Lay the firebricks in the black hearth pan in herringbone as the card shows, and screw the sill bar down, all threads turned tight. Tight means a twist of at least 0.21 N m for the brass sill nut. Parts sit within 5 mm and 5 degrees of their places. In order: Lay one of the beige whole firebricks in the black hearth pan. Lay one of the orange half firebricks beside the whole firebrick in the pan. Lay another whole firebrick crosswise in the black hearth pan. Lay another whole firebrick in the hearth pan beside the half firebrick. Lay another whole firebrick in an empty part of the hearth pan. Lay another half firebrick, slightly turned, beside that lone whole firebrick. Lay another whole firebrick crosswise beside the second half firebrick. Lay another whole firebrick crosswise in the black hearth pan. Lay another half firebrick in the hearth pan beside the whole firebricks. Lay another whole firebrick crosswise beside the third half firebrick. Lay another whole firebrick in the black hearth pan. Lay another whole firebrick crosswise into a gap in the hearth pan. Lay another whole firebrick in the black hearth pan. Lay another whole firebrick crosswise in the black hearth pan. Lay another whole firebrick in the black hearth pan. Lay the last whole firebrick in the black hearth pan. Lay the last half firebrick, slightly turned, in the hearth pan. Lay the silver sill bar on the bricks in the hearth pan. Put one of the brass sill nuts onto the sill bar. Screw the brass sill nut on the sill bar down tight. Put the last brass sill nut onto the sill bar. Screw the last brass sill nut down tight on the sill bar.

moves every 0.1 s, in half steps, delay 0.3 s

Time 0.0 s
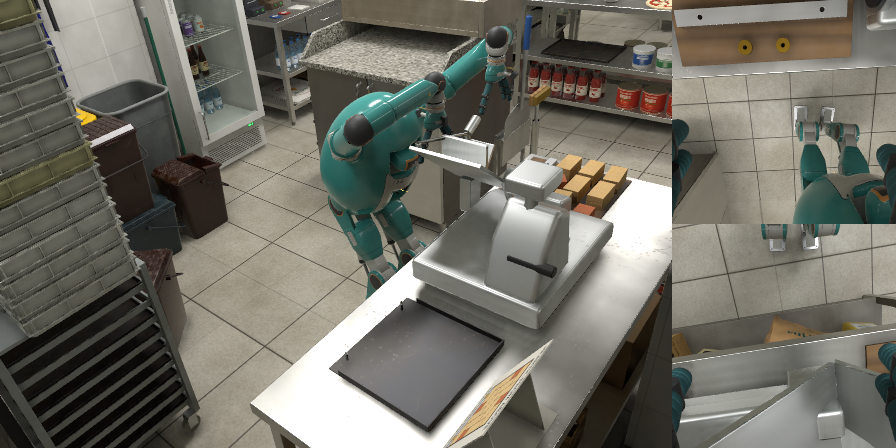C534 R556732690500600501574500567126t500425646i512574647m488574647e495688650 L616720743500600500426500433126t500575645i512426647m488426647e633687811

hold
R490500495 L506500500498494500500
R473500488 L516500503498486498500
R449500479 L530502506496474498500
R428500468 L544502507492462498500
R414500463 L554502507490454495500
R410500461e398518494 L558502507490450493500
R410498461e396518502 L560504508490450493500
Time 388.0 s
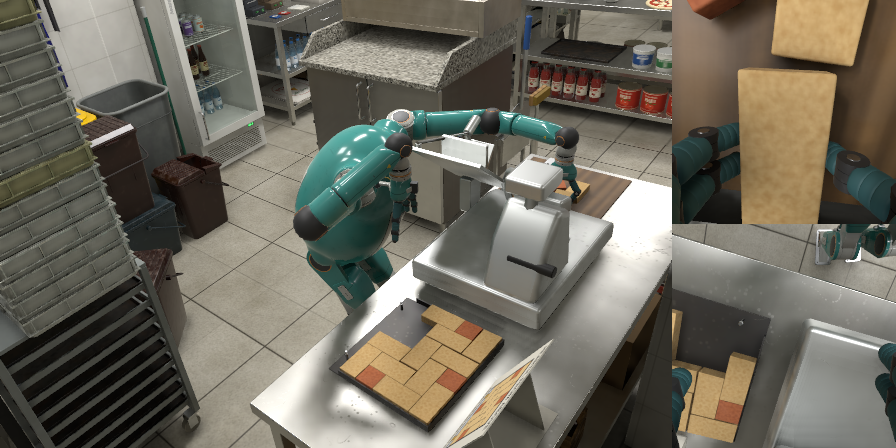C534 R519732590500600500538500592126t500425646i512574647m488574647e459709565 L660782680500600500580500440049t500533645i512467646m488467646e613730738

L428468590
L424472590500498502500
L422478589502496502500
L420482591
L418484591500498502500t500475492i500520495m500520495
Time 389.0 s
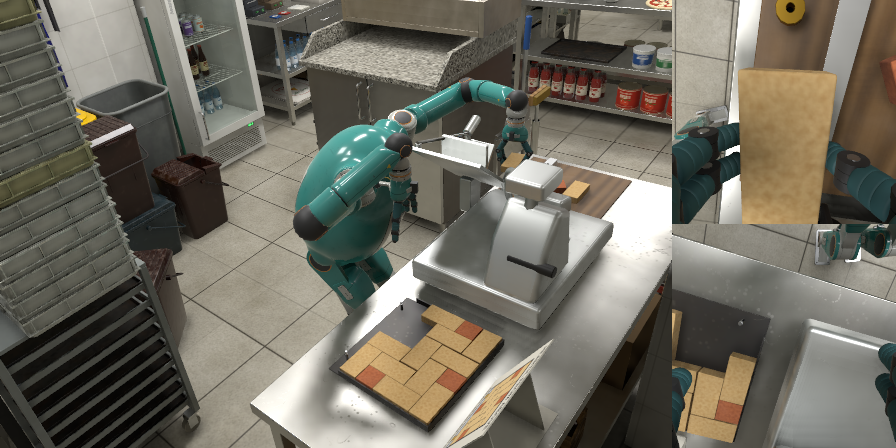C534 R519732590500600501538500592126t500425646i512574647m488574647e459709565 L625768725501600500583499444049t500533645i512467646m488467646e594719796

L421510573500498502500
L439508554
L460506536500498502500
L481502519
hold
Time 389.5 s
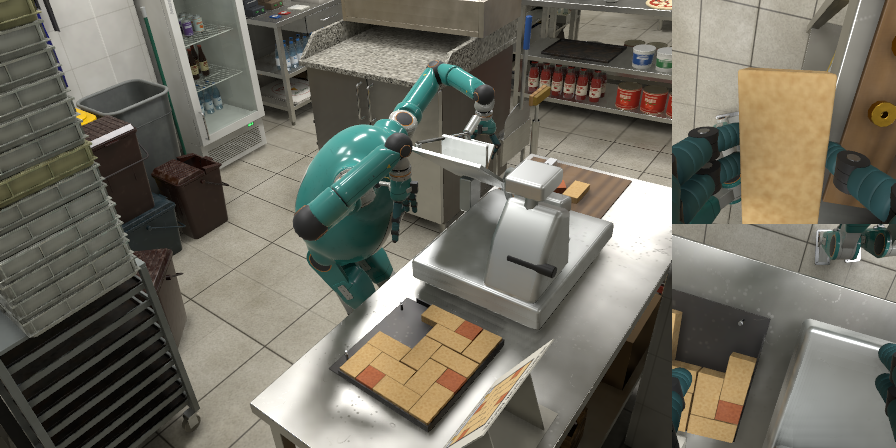C534 R519732590500600501538500592126t500425646i512574647m488574647e459709565 L603770746500600500584500445049t500533645i512467646m488467646e566706814

hold
hold
B499499500
B498497500
B497494500
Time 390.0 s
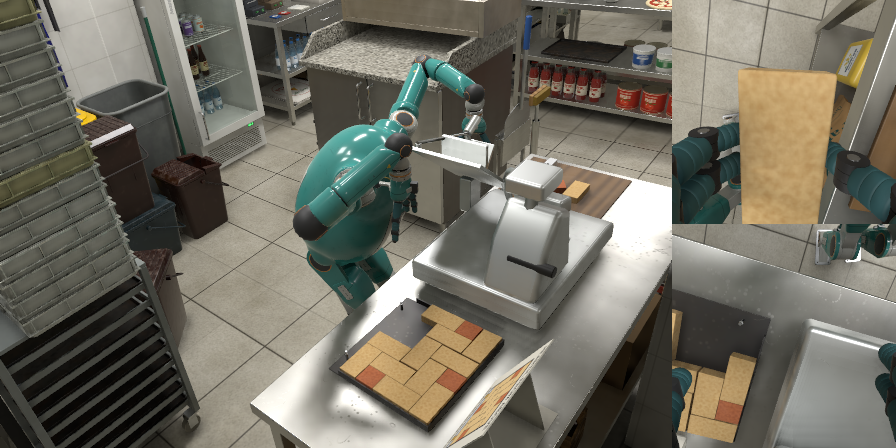C534 R519732590500600500538500592126t500425646i512574647m488574647e459709565 L599770750500600500584500446049t500533645i512467646m488467646e562705815

B496491500
B494489500
B492486500
B490483501
B489480501
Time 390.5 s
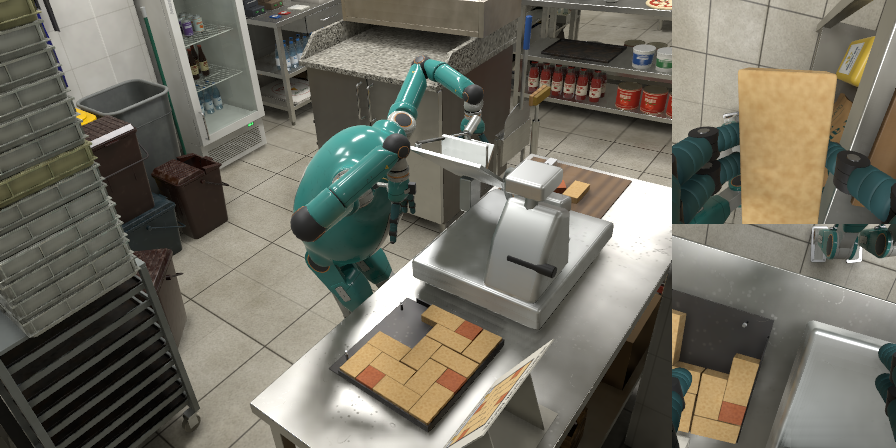C534 R517732588500600500538500592126t500425646i512574647m488574647e456709562 L597770748499600500584500446049t500533645i512467646m488467646e559705812

L498498498 B488477500
B486475500
B485473500
B484471501
B483469501
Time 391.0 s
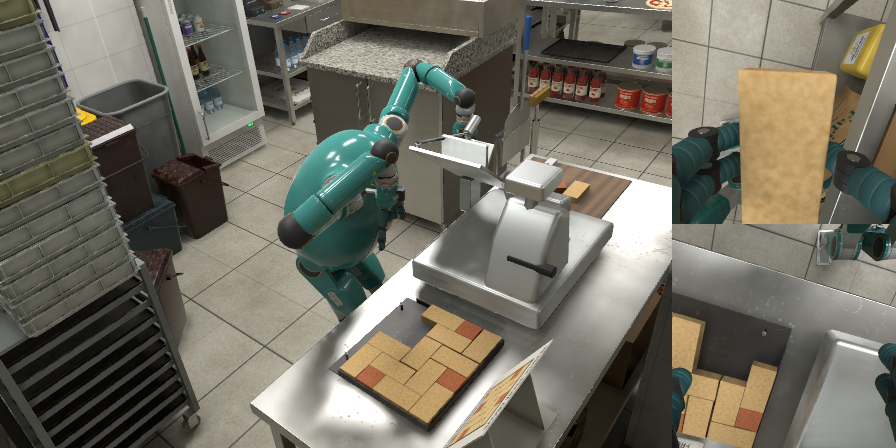C534 R508732580500600500538500592126t500425646i512574647m488574647e446709554 L587770740499600500584500446049t500533645i512467646m488467646e549705804

B482468501
B481466500
B480464500
B480463501
B480463501
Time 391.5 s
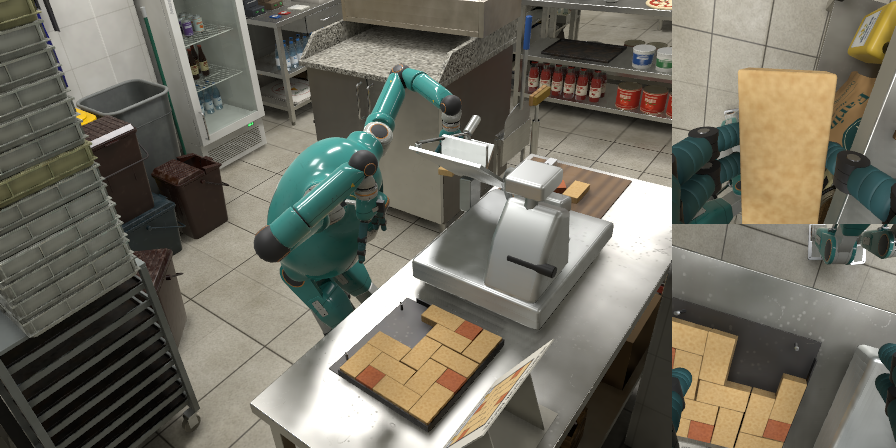C534 R493732568500600500538500593126t500425646i512574647m488574647e430709541 L572770728499600500584500446049t500533645i512467646m488467646e533705792

B479462500
B478461500
B478461501
B479461501
B479462501
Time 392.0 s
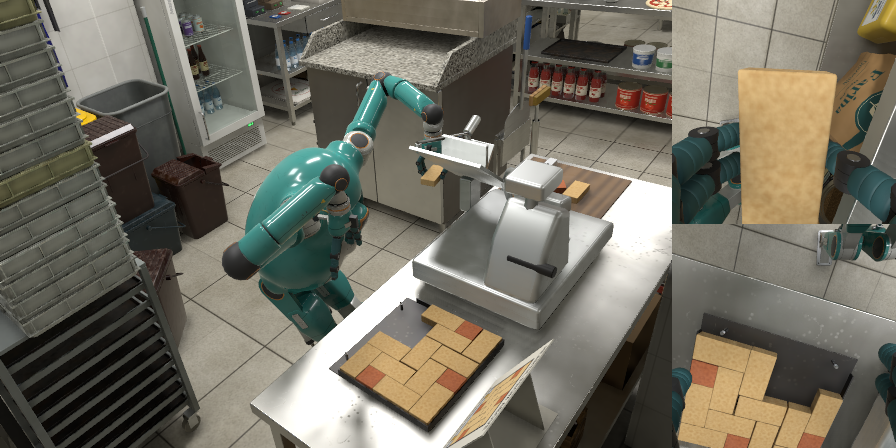C534 R475732553500600500538500593126t500425646i512574647m488574647e412709526 L553771714499600500584500446049t500533645i512467646m488467646e514705777

B479462501
B479463501
B480463500
B481464500
B481466500
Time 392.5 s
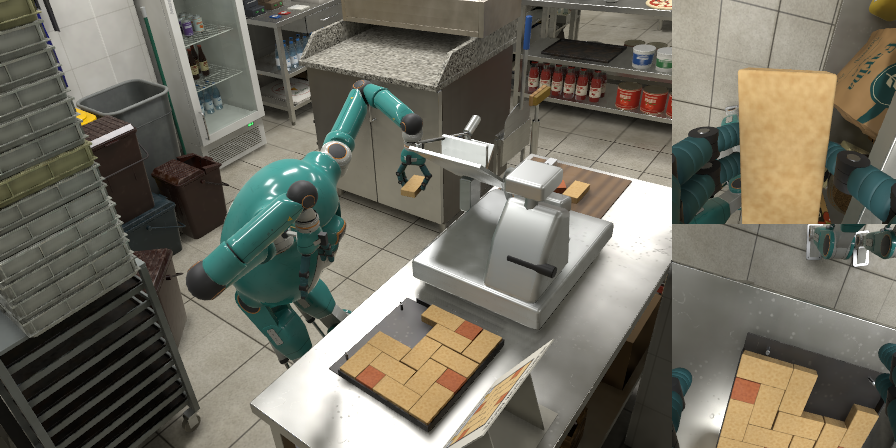C534 R456732538500600500537500593126t500425646i512574647m488574647e394709511 L534770699499600500585500447049t500533645i512467646m488467646e495705762

B482468501
B483469501
B484471501
B485473500
B487476500
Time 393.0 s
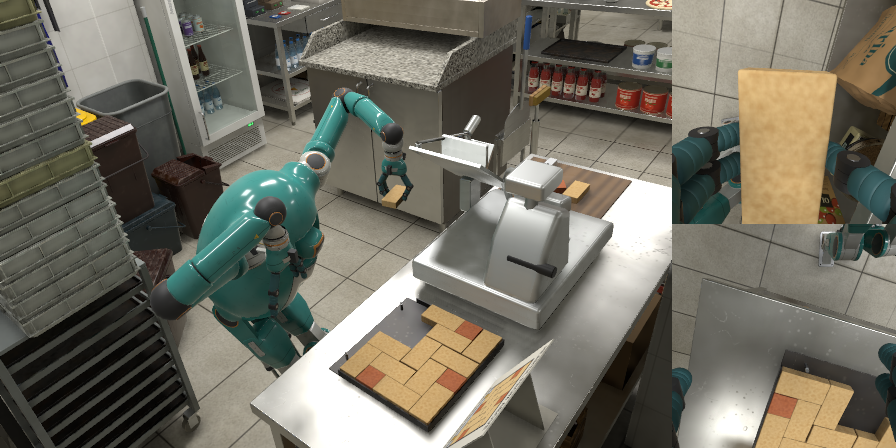C534 R439732524500600500537500593126t500425646i512574647m488574647e377709497 L517770685500600500585500447049t500533645i512467646m488467646e478705748

B488478500
B489480501
B490483501
B492486500
B494489500
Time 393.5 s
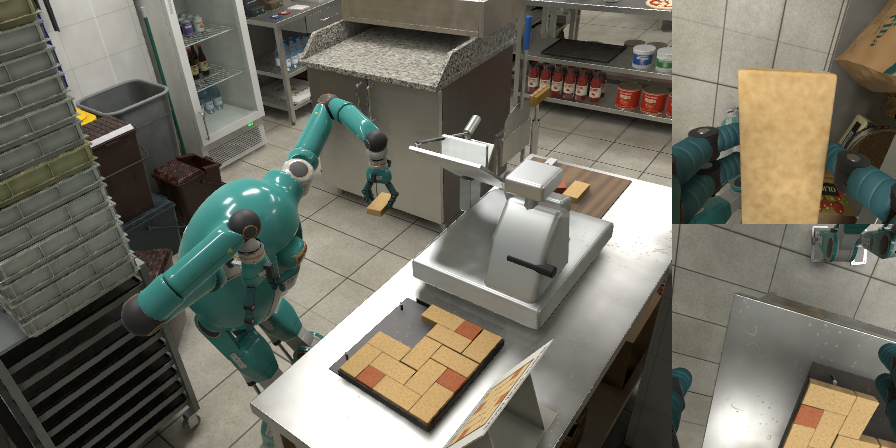C534 R427732514500600500537500593126t500425646i512574647m488574647e366709488 L505770675499600500585500447049t500533645i512467646m488467646e466705739

B496491500
B497494500
hold
hold
hold
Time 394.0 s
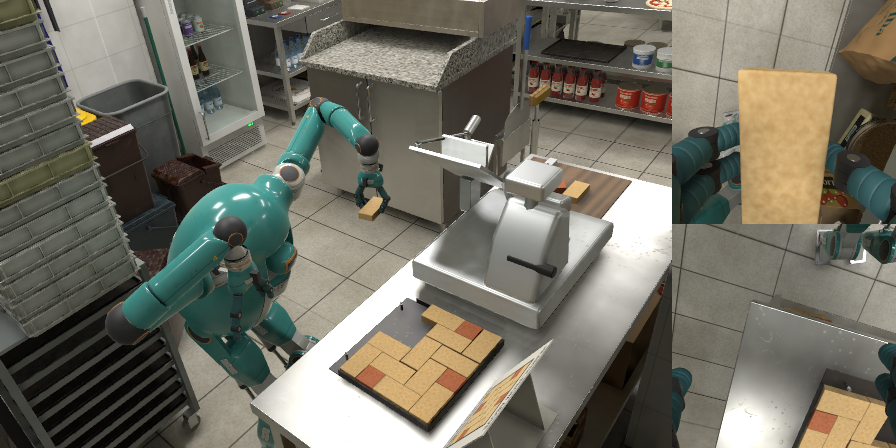C534 R421732509500600500537500593126t500425646i512574647m488574647e361709483 L499770670500600500585500447049t500533645i512467646m488467646e461705734

hold
hold
hold
hold
L499496480
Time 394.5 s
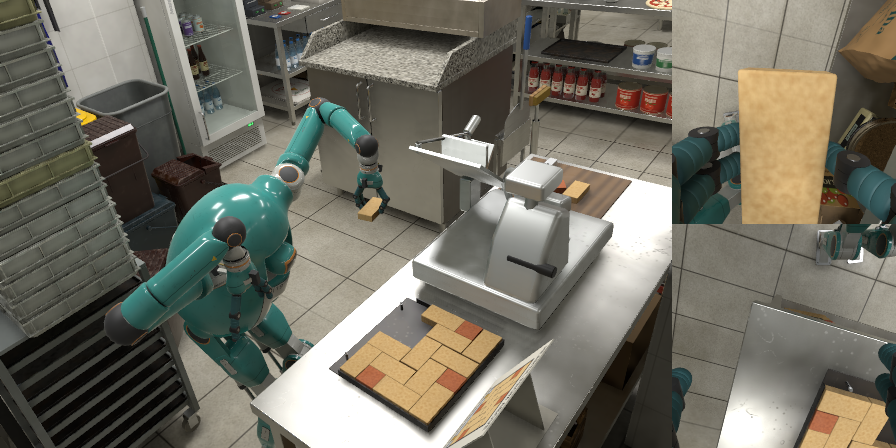C534 R421732509500600500537500593126t500425646i512574647m488574647e361709483 L499770670499600500585500447049t500533645i512467646m488467646e461705734

L495492454500502500500
L493488423
L492486399500502500500
L493488385500504500500
L495488377500504500500e625548389
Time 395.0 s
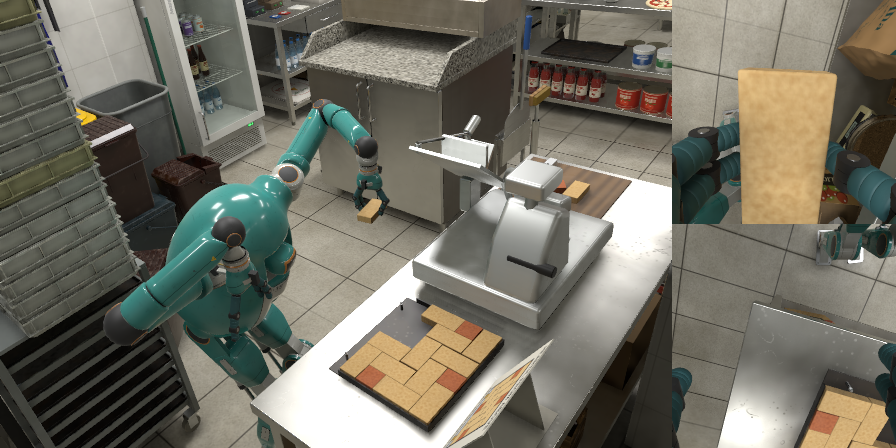C534 R421732509500600500537500593126t500425646i512574647m488574647e361709483 L498769663499600500584500446049t500533645i512467646m488467646e472709731

L497490376500504500500e608536378
L499492376500506500500e588528369
L501496378500506500500e568520368
L503498378e550512371
L507500376498504500500e533502378
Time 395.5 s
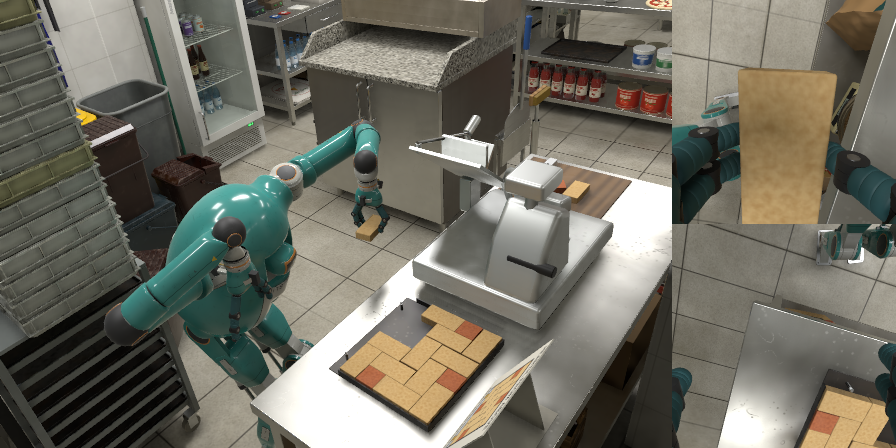C534 R421732509500600500537500593126t500425646i512574647m488574647e361709483 L497766631500600500582500443049t500533645i512467646m488467646e504722700

L511504376498506500500e519486385
L515508379498506498500e509488388
L519512381498506498500e501500388
L525514383498506500500e493504389
L531520384498506500500
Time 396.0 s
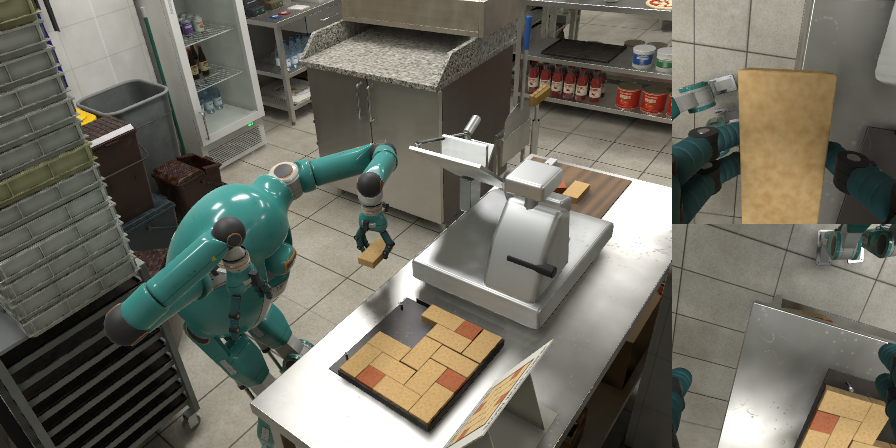C534 R421732509500600500537500593126t500425646i512574647m488574647e361709483 L499767597499600501580501440049t500533645i512467646m488467646e512722666

L535526386498506500500
L539528390498508500500
L544532398
L546534409496506498500
L538528430
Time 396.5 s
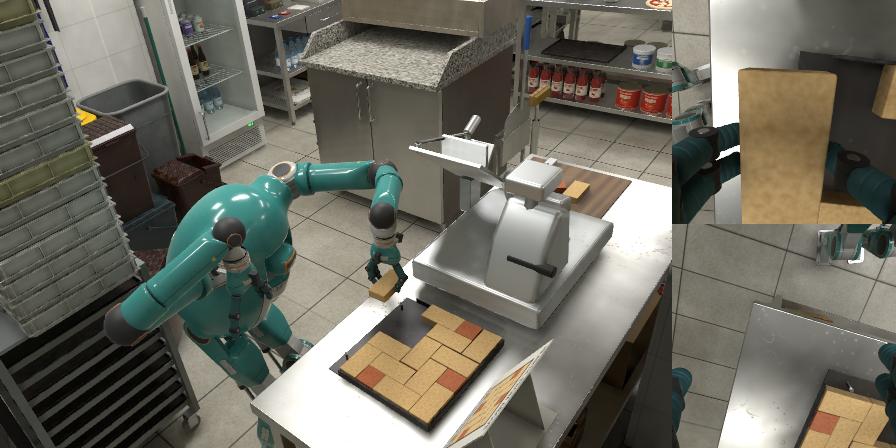C534 R421732509500600500537500593126t500425646i512574647m488574647e361709483 L507773565499600501576501435049t500533645i512467646m488467646e507724635

L527520454498504498500
L517508477
L508500492
hold
hold
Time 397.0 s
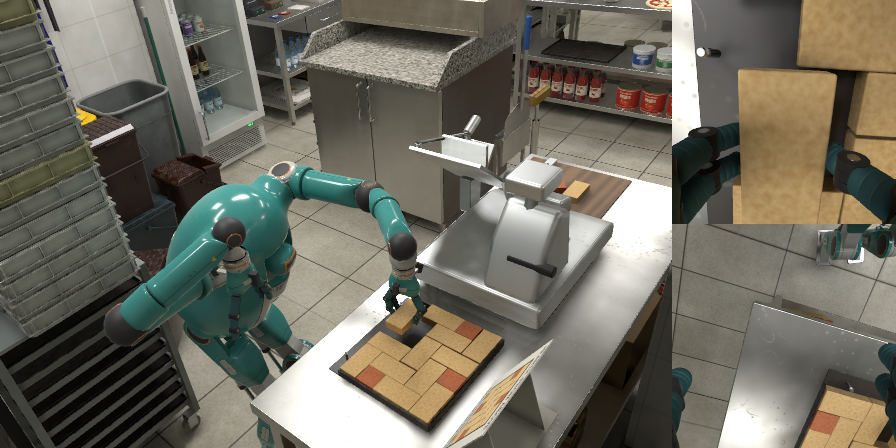C534 R421732509500600500537500593126t500425646i512574647m488574647e361709483 L516781545500600501573501432049t500533645i512467646m488467646e497727617

L502510500
L502522500498502500500
L502522500
L502518500500500500500
L500518500
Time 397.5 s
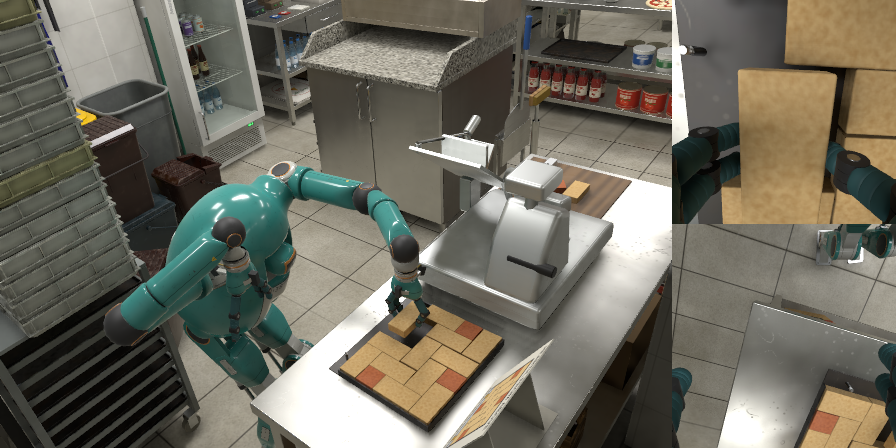C534 R421732509500600500537500593126t500425646i512574647m488574647e361709483 L517783545500600500573500432049t500533645i512467646m488467646e497729617

L500522500
L500524500
L500524500
L500514500
hold
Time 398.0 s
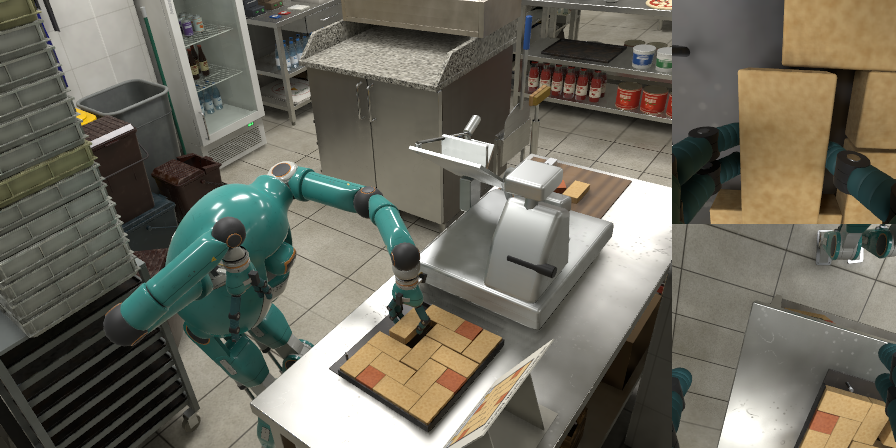C534 R421732509500600500537500593126t500425646i512574647m488574647e361709483 L517789545500600500573500431049t500533645i512467646m488467646e497732617

hold
L500500500t500480495i500516497m500515497
Lt500493498i500505499m500505499
Lt500501500i500499500m500499500
Lt500502500i500498500m500498500
Lt500503500i500497500m500497500
hold
Li500498500m500498500
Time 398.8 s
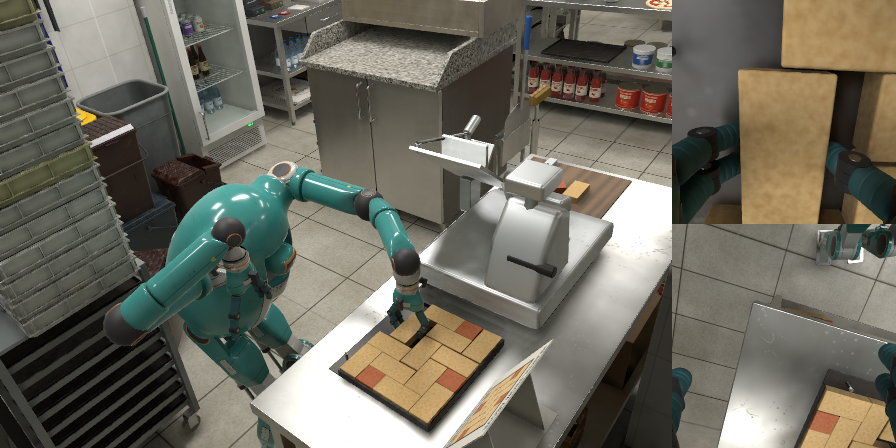C534 R421732509500600500537500593126t500425646i512574647m488574647e361709483 L517792545500600500573500431054t500535645i512465647m488465646e497733617

Lt500501500i500499500m500499500
Lt500501500
L500494500494500494500
L498490502487500485500
L498488506481500479500
L498488506479500479500
L500488500483500483500
L506492492489500489500
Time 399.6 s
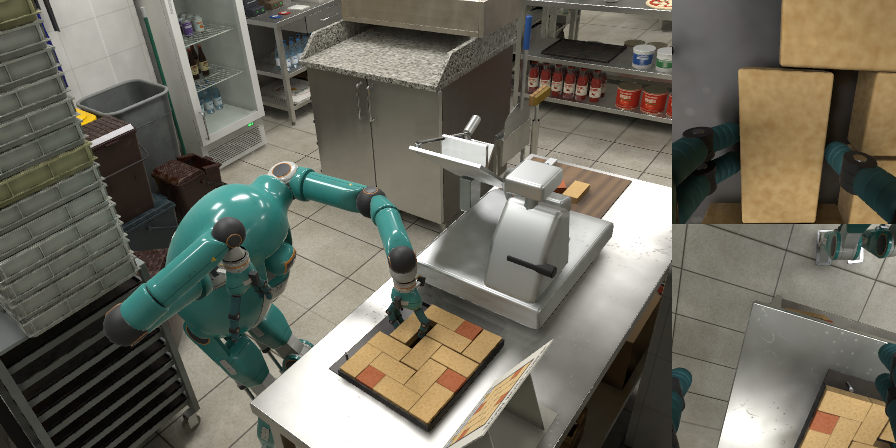C534 R421732509500600500537500593126t500425646i512574647m488574647e361709483 L517790545508599493572489432058t500538645i512463647m488463646e502732624

L515496487494500494500
L519500483
L517500483i500501500m500501500
L513500487
L506500492
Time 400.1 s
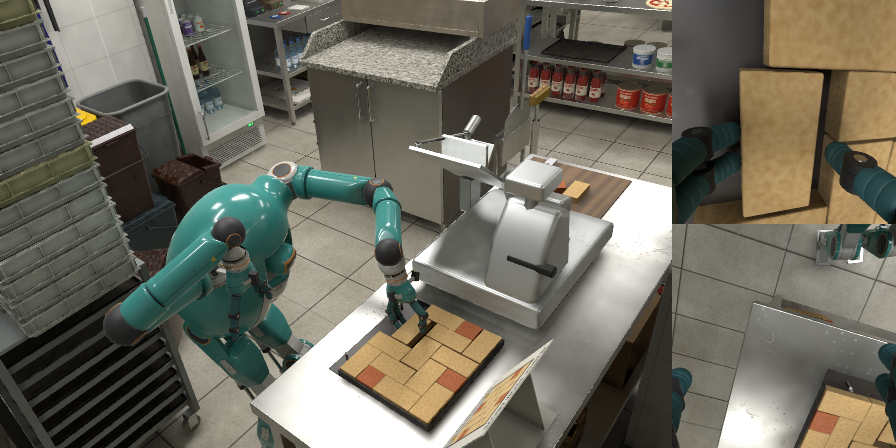C534 R421732509500600500537500593126t500425646i512574647m488574647e361709483 L519788543520596481570473434058t500538645i512462647m488462646e504731628

hold
hold
L498480506
L495462518500498500500
L493454552502492502500
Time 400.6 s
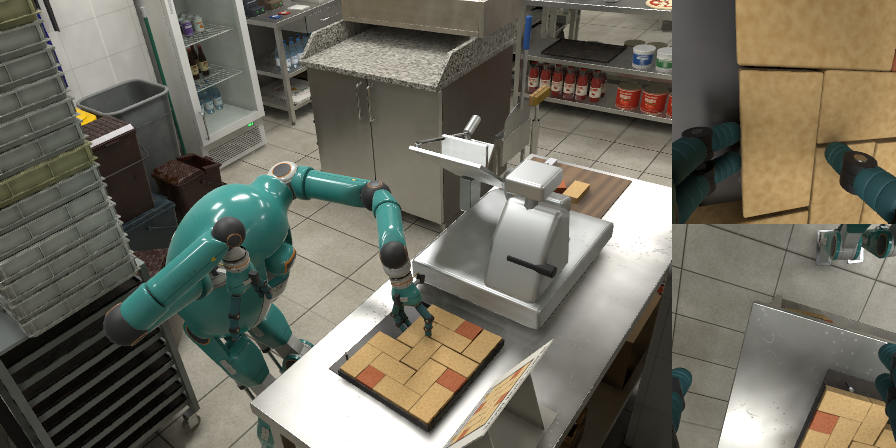C534 R421732509500600500537500593126t500425646i512574647m488574647e361709483 L521788541520596482570473434058t500538645i512462647m488462646e503731626

L493456584504488504500t500505500i500496500m500496500
L498458606504486504500t500513500i500488500m500488500
L497460616504484504500t500521500i500479500m500479500
L497464620504482506500t500526500i500477500m500477500
L497466622504482506500t500518501i500481500m500481500
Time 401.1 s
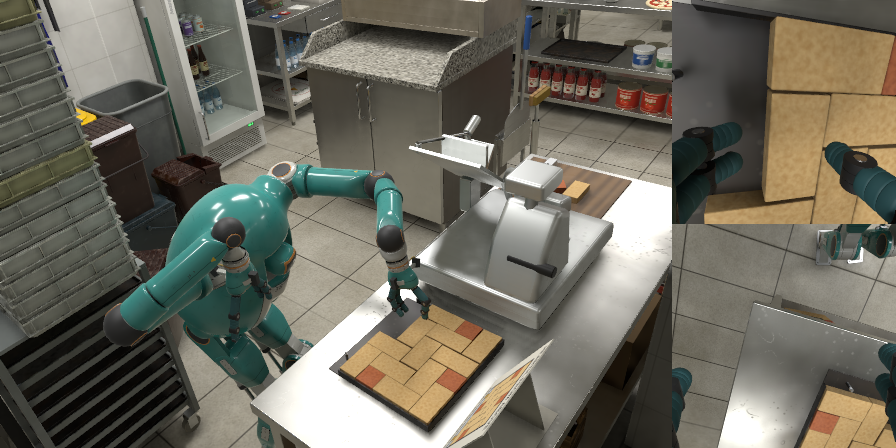C534 R421732509500600501537500593126t500425646i512574647m488574647e361709483 L520777554519597484574475438061t500540645i512462647m488462647e509725641

L499468622504482506500t500511500i500487499m500487499
L499470622506482506500t500506500
L499474624506482506500m500497500
L501476624504482506500t500502499i500499500m500499500
L501478624504480508500t500500499e469480610
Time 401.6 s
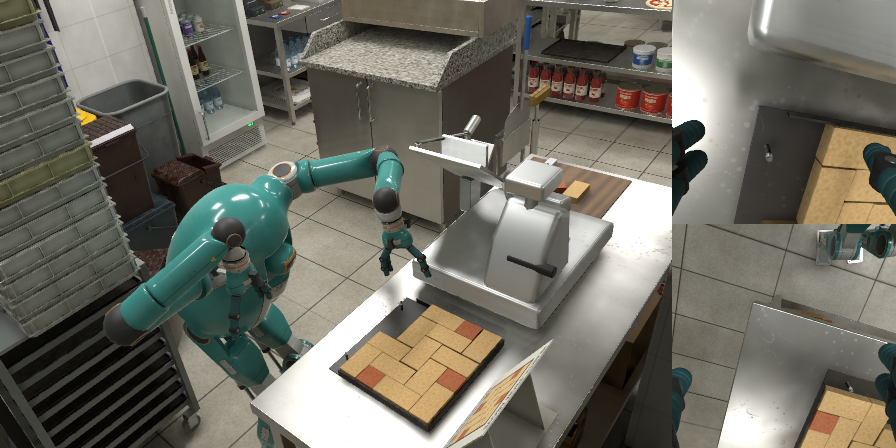C534 R421732509500600501537500593126t500425646i512574647m488574647e361709483 L519768587518598489585479451116t500567646i512434647m488434647e511720671

L501480624504480508500t500499500
L501482624504482506500
L501488624504482506500
L501490624504482506500
L501492624502480508500
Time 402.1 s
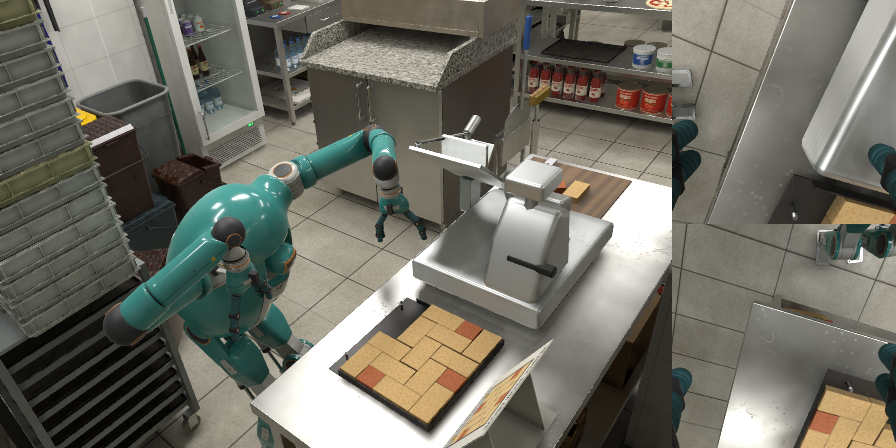C534 R421732509500600501537500593126t500425646i512574647m488574647e361709483 L519762622514599494593485467120t500569645i512432647m488433647e502715701

L503494624502480508500
L503496624502482506500
L503500624502482506500
L505504624502480506500
L505508624502480506500
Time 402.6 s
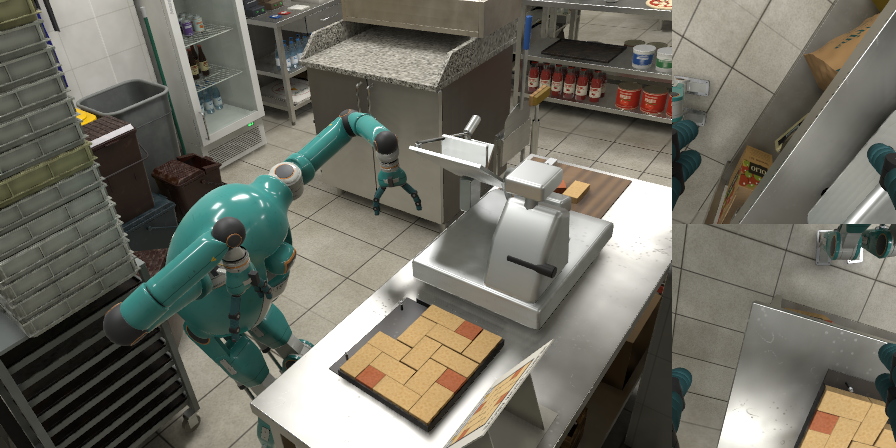C534 R421732509500600501537500593126t500425646i512574647m488574647e361709483 L519759656508600498598491484119t500569646i512432647m488433647e480711726

L505510623502482506500e426486530
L505512619502482506500e439492522
L505512611502482504500
L503510586502486504500
L501508558500492502500
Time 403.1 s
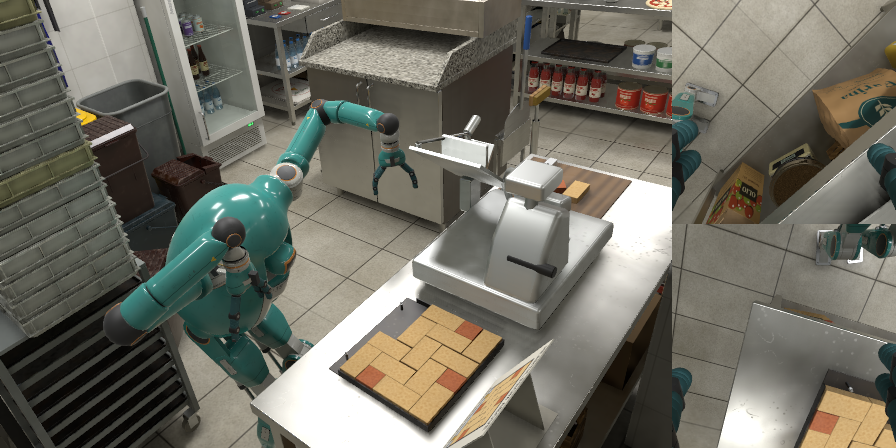C534 R421732509500600501537500593126t500425646i512574647m488574647e361709483 L520761690503600499600497502119t500569646i512432647m488433647e458706736

L502504528500496500500
hold
L500500500
hold
hold
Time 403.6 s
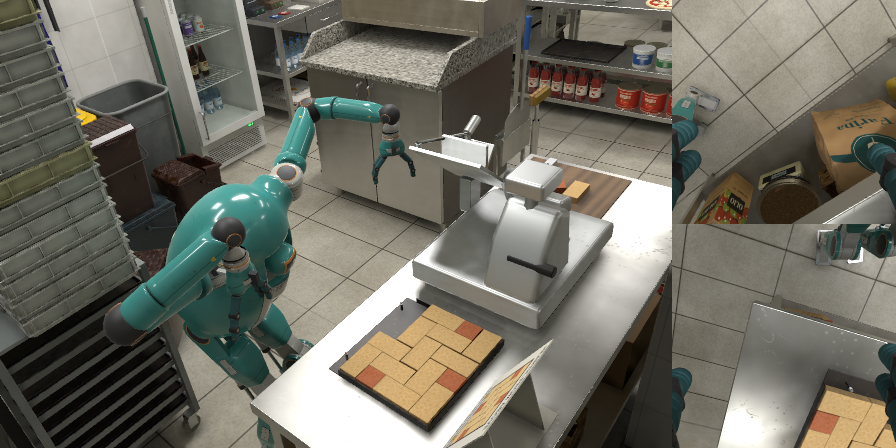C534 R421732509500600500537500593126t500425646i512574647m488574647e361709483 L521763708500600499599500511119t500569646i512432647m488433647e452705738

B501502499
B502504499
B503507498
B504510497
B505513495
B506516495
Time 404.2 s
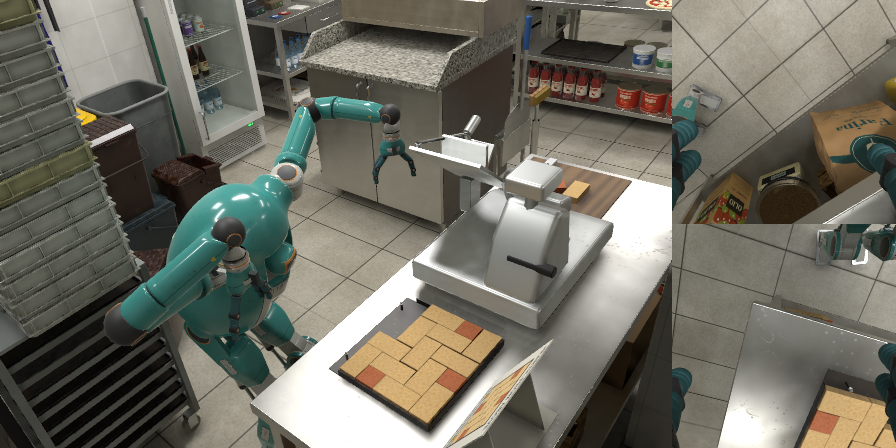C534 R422732510500600500537500593126t500425646i512574647m488574647e362709485 L522763708500600500599500511119t500569646i512432647m488433647e454704739

B508518494
B509521493
B510523492
B511526492
B511528491
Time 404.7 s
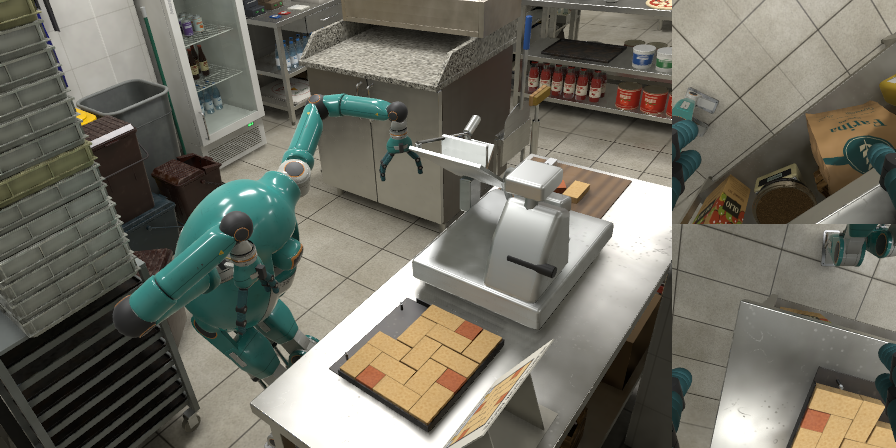C534 R426732516500600500539500592126t500425646i512574647m488574647e366709492 L530763712500600500600500509119t500569646i512432647m488433647e463704744

B512530490
B513531489
B514533489
B515534489
B515535488
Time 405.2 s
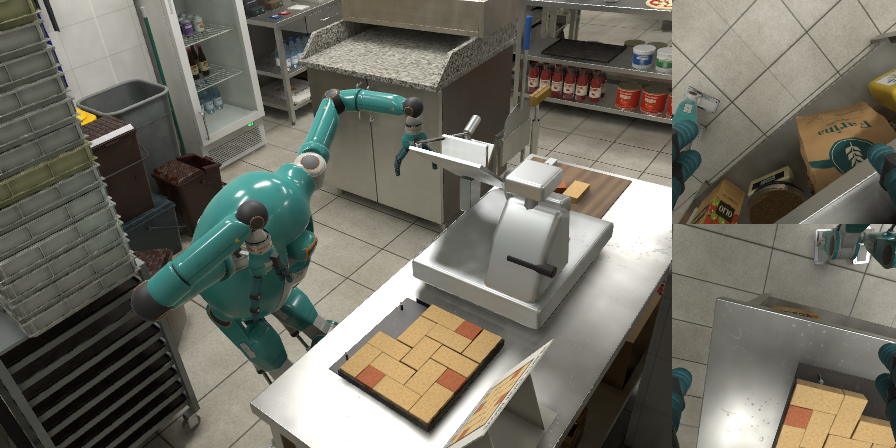C534 R434732526500600500542500591126t500425646i512574647m488574647e373709506 L545763719500600500600500505119t500569646i512432647m488433647e480704754

B515537488
B516538488
B517538487
B517538487
B516539487
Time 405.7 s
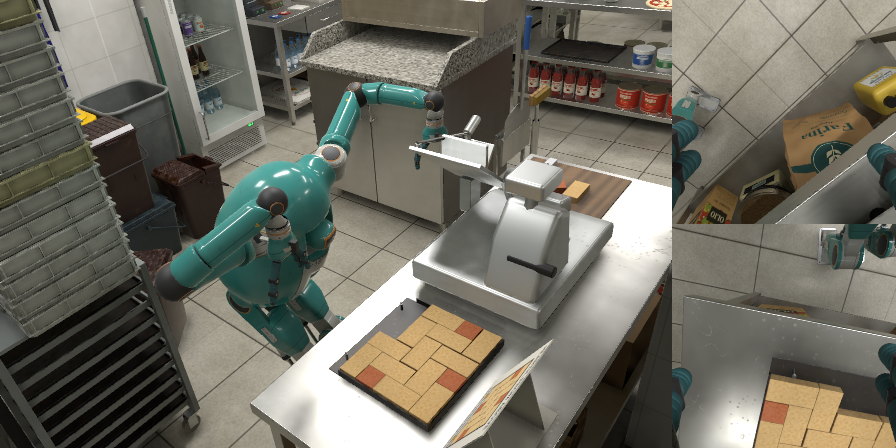C534 R445732539500600501546500589126t500425646i512574647m488574647e384709522 L564763727500600500600500501119t500569646i512432647m488433647e501704765

B516539487
B516538487
B516538488
B516537488
B515536488
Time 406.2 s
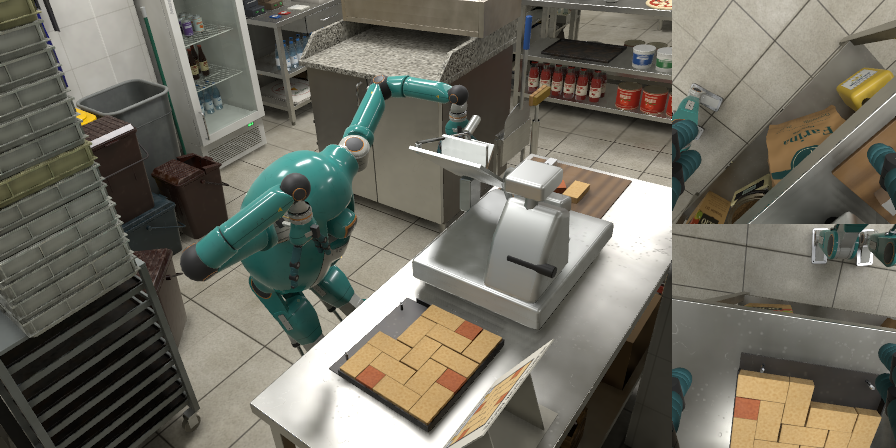C534 R457732553500600500551500586126t500425646i512574647m488574647e395709539 L586763735500600500600500496119t500569646i512432647m488433647e525704776

B515535488
B514534489
B513532489
B513530490
B512529491
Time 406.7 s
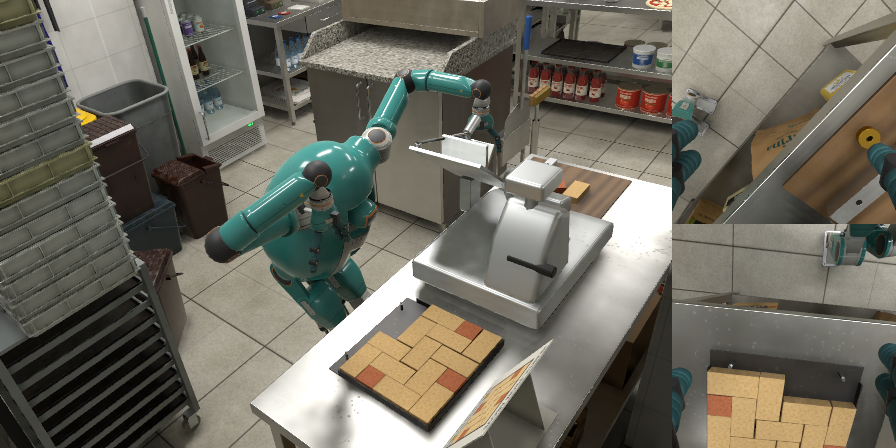C534 R470732566500600500555500584126t500425646i512574647m488574647e407709554 L607763741500600500600500491119t500569646i512432647m488433647e548704784

B511527491
B510524492
B509521493
B508519493
B507517494
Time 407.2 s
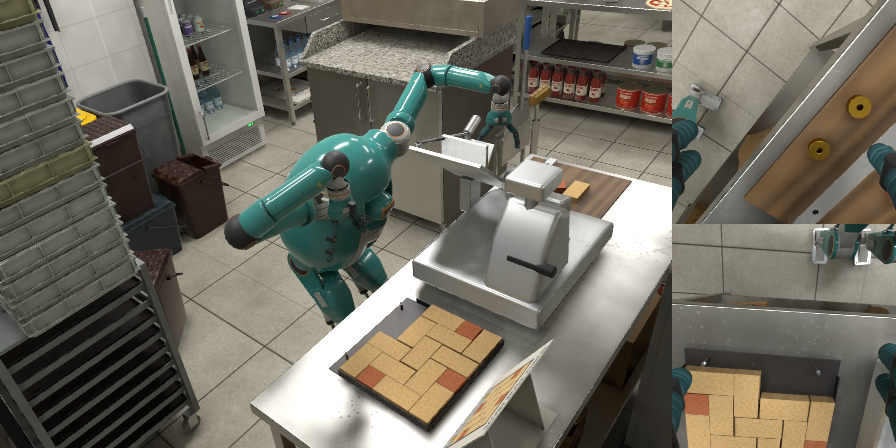C534 R480732575500600500558500582126t500425646i512574647m488574647e416709565 L624763745500600500599500487119t500569646i512432647m488433647e565704791

B506514495
B505512497
B504509497
B502505498
B501502499
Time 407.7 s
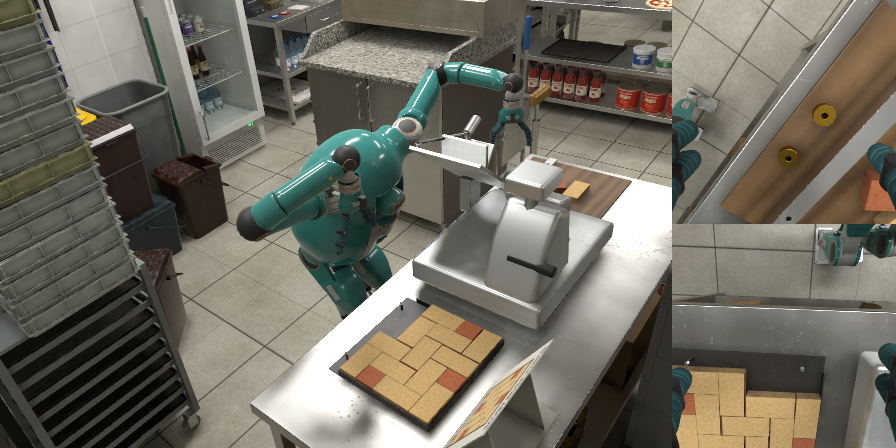C534 R487732581500600500560500580126t500425646i512574647m488574647e422709571 L634763747500600500599500485119t500569646i512432647m488433647e575704794

hold
hold
hold
L515504485500492500500
L534506464500482500500
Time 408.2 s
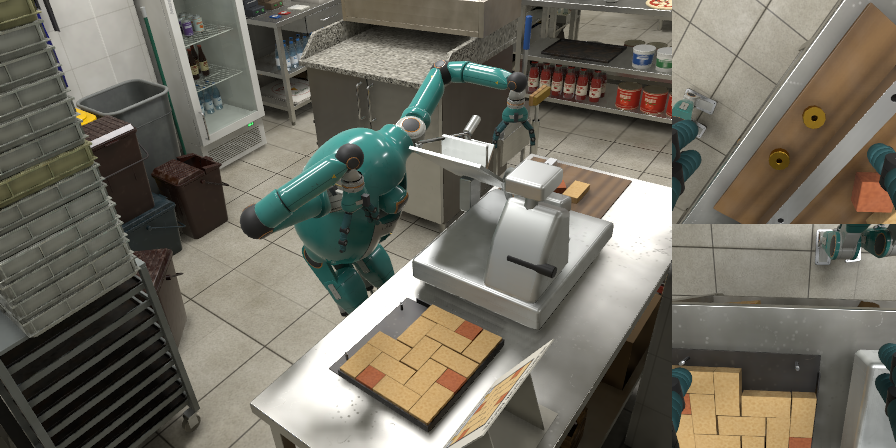C534 R488732581500600501560500580126t500425646i512574647m488574647e423709572 L636763747500600500599500485119t500569646i512432647m488433647e577704794

L556512441500468502500
L573518422502456500500
L582522411502448500500
L584522407500444500500
L584522407500444500500e580536403
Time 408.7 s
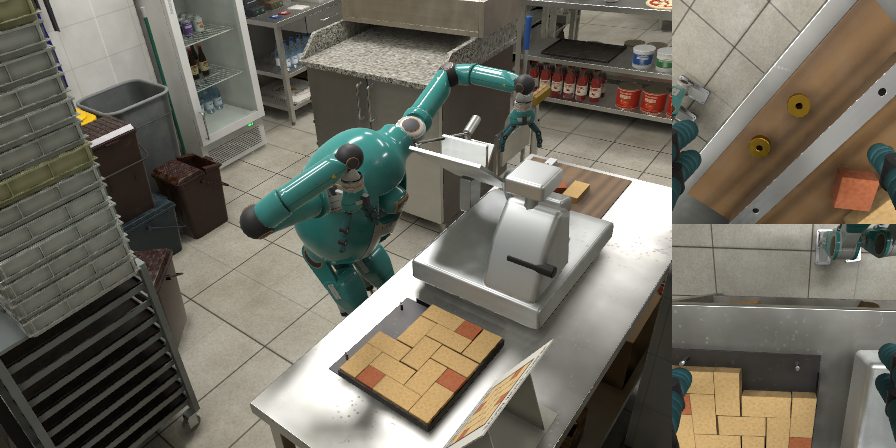C534 R488732582500600500560500580126t500425646i512574647m488574647e423709572 L645765738500600500600500503119t500569646i512432647m488433647e592709785

L582524407500446498500e570534396
L582524409500446498500e559532389
L575526416500450498500
L558518435500460498500
L541512458500474498500
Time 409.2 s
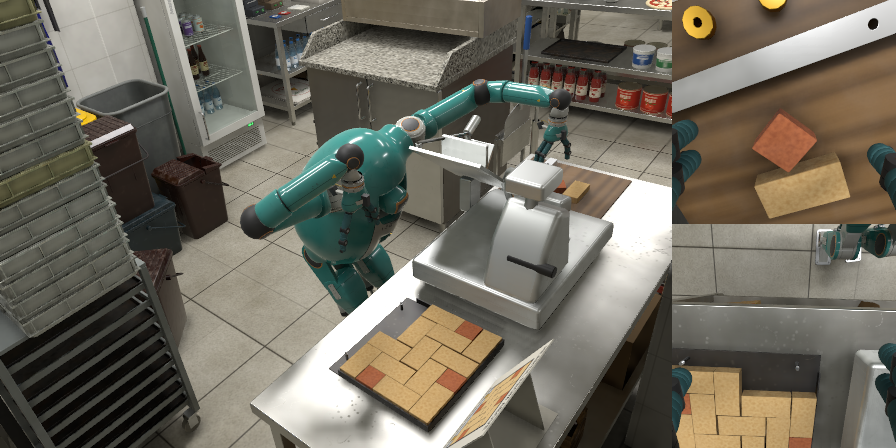C534 R488732581500600500560500580126t500425646i512574647m488574647e423709572 L668771712499600500585501553119t500569646i512432647m488433647e613720757

L521504479500488498500
L506500494500496498500
hold
hold
L502518500
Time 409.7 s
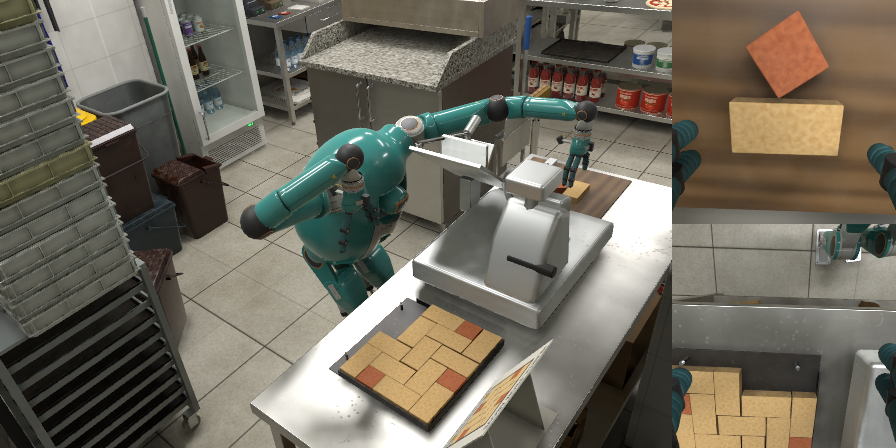C534 R488732581500600500560500580126t500425646i512574647m488574647e423709572 L680775699499600500568501573119t500569646i512432647m488433647e618723741

L504536498
L506550498500498500500
L506554496
L504550498
L502538500
